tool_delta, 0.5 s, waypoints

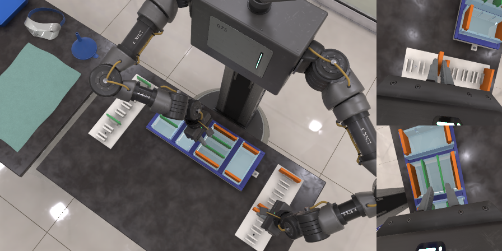R 83 1362 414, 35 90 -25, -57 -1 -82, 30. L 280 1362 131, -35 90 27, 57 -2 82, 9. Base. Camera 1454, 1 95 32, 100 -1 0

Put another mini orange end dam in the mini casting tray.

R327460421500500500500 L681529582486506494491 B500500500
